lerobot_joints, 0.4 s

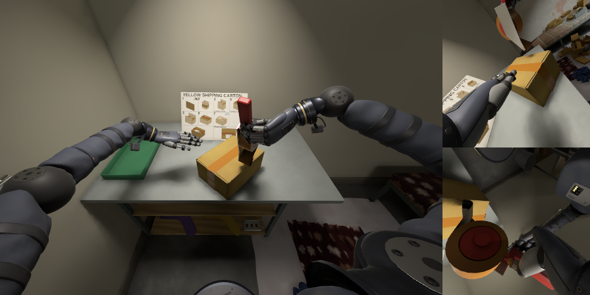R joints 61 87 -47 122 -45 52 30, 466 -229 1138, 82 53 -22, -56 67 -49, 15, tips 18 32 124, 21 63 126, 4 62 125, -12 60 121, -27 58 109. L joints 84 9 -98 34 -31 69 93, 650 -10 930, -3 -27 -96, 10 96 -28, 30, tips 56 -104 74, 27 -144 97, 4 -153 102, -17 -145 98, -40 -123 85. Torso joints 678. Base. Head -19 41. Camera 130 -28 1398, 71 -24 -66, -32 -95 0
{"right_j1.pos": 61.5, "right_j2.pos": 86.5, "right_j3.pos": -47.5, "right_j4.pos": 122.0, "right_j5.pos": -45.4, "right_j6.pos": 52.0, "right_j7.pos": 29.5, "right_grip.pos": 16, "right_thumb_x.pos": 17.5, "right_thumb_y.pos": 32.1, "right_thumb_z.pos": 124.0, "right_index_x.pos": 21.0, "right_index_y.pos": 63.4, "right_index_z.pos": 126.4, "right_middle_x.pos": 3.8, "right_middle_y.pos": 61.6, "right_middle_z.pos": 125.2, "right_ring_x.pos": -12.4, "right_ring_y.pos": 59.6, "right_ring_z.pos": 120.6, "right_little_x.pos": -27.5, "right_little_y.pos": 57.8, "right_little_z.pos": 109.0, "left_j1.pos": 84.1, "left_j2.pos": 8.6, "left_j3.pos": -98.5, "left_j4.pos": 34.0, "left_j5.pos": -31.4, "left_j6.pos": 68.6, "left_j7.pos": 93.3, "left_grip.pos": 31, "left_thumb_x.pos": 55.8, "left_thumb_y.pos": -103.5, "left_thumb_z.pos": 74.1, "left_index_x.pos": 27.3, "left_index_y.pos": -143.8, "left_index_z.pos": 96.9, "left_middle_x.pos": 4.3, "left_middle_y.pos": -153.2, "left_middle_z.pos": 102.0, "left_ring_x.pos": -17.5, "left_ring_y.pos": -144.6, "left_ring_z.pos": 97.7, "left_little_x.pos": -40.0, "left_little_y.pos": -122.6, "left_little_z.pos": 84.7, "t1.pos": 678.4, "forward.pos": 0.0, "left.pos": 0.0, "turn_left.pos": 0.0, "pan.pos": -18.8, "tilt.pos": 41.4}

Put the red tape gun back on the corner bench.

{"right_j1.pos": 57.2, "right_j2.pos": 90.7, "right_j3.pos": -48.0, "right_j4.pos": 101.8, "right_j5.pos": -35.4, "right_j6.pos": 75.9, "right_j7.pos": -0.3, "right_grip.pos": 1, "right_thumb_x.pos": 8.3, "right_thumb_y.pos": 64.0, "right_thumb_z.pos": 109.0, "right_index_x.pos": 20.1, "right_index_y.pos": 41.2, "right_index_z.pos": 117.9, "right_middle_x.pos": 4.8, "right_middle_y.pos": 53.1, "right_middle_z.pos": 121.1, "right_ring_x.pos": -12.0, "right_ring_y.pos": 56.0, "right_ring_z.pos": 119.3, "right_little_x.pos": -26.5, "right_little_y.pos": 56.2, "right_little_z.pos": 108.3, "left_j1.pos": 84.1, "left_j2.pos": 8.7, "left_j3.pos": -98.5, "left_j4.pos": 34.2, "left_j5.pos": -31.4, "left_j6.pos": 68.6, "left_j7.pos": 93.3, "left_grip.pos": 31, "left_thumb_x.pos": 55.8, "left_thumb_y.pos": -103.5, "left_thumb_z.pos": 74.1, "left_index_x.pos": 27.4, "left_index_y.pos": -143.4, "left_index_z.pos": 97.3, "left_middle_x.pos": 4.6, "left_middle_y.pos": -152.6, "left_middle_z.pos": 102.6, "left_ring_x.pos": -17.5, "left_ring_y.pos": -144.5, "left_ring_z.pos": 97.8, "left_little_x.pos": -39.9, "left_little_y.pos": -123.0, "left_little_z.pos": 84.8, "t1.pos": 678.5, "forward.pos": 0.0, "left.pos": -0.1, "turn_left.pos": 0.0, "pan.pos": -18.8, "tilt.pos": 41.4}
